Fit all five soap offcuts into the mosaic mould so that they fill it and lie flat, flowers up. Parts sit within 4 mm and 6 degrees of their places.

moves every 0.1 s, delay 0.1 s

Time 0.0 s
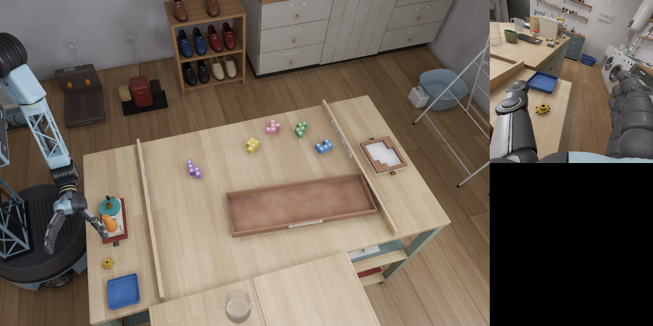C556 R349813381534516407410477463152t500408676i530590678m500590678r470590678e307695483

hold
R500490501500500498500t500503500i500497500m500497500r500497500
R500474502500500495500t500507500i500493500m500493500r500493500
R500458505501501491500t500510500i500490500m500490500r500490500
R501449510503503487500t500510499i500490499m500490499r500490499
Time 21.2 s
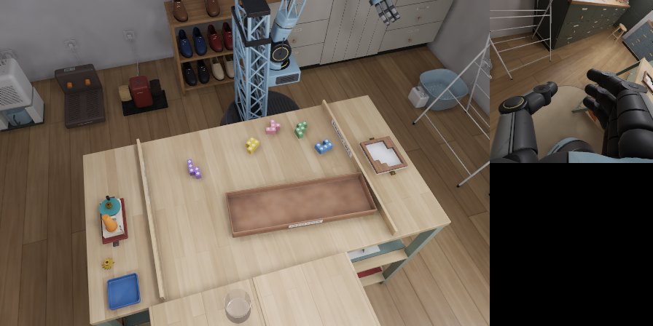C556 R711812708554557438452460422050t500462676i530536678m500536678r470536678e584726693

B562500499
B560500499
B558500499
B555500498
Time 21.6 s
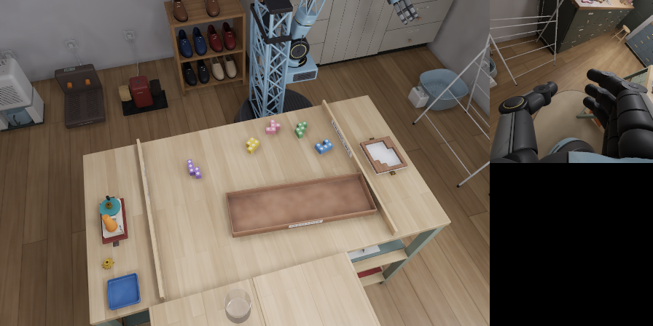C556 R738814711553558439453461421050t500462676i530536678m500536678r470536678e608726698

B550500499
B547500500
B543500499
B538500500
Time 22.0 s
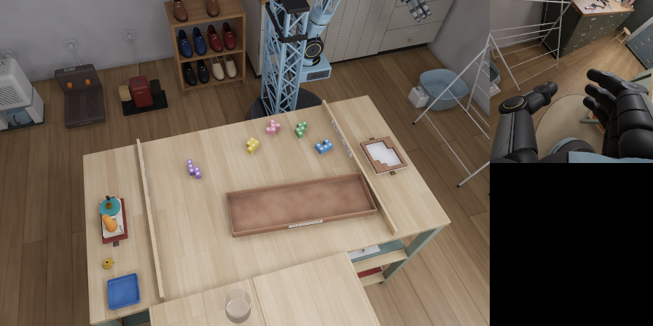C556 R755813716554557438452461422050t500462676i530536678m500536678r470536678e627725704

B534500500
B530500500
B526500500
B522500501
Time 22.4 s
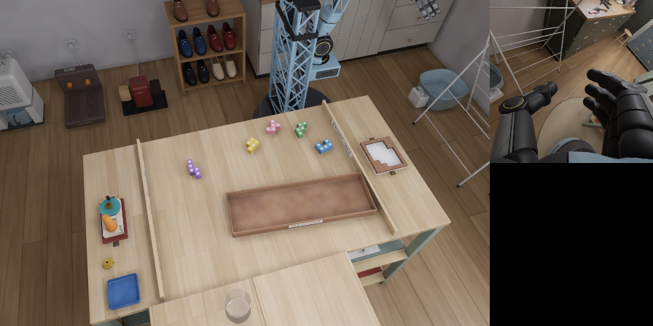C556 R768813720554557438452460422050t500462676i530536678m500536678r470536678e641725707

B518500500
B514500501
B510500501
hold
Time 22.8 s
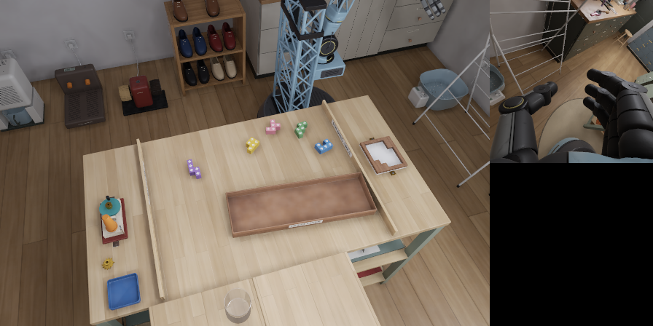C556 R775812721554557438452460422050t500462676i530536678m500536678r470536678e649725708

B502500499
B500500496
B500500490
B500500484
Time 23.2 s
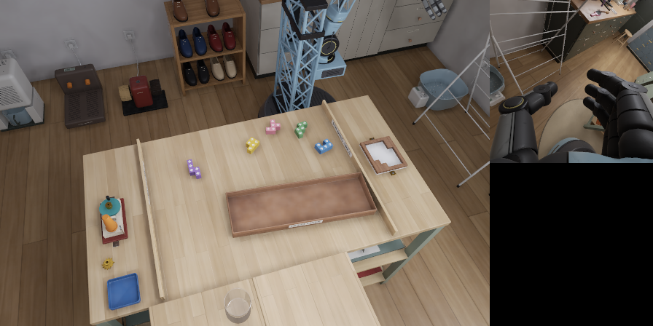C556 R776813720553557438451460422050t500462676i530536678m500536678r470536678e650725709

B500500477
R500501499 B500500472
B499500466
R500501499 B500500461
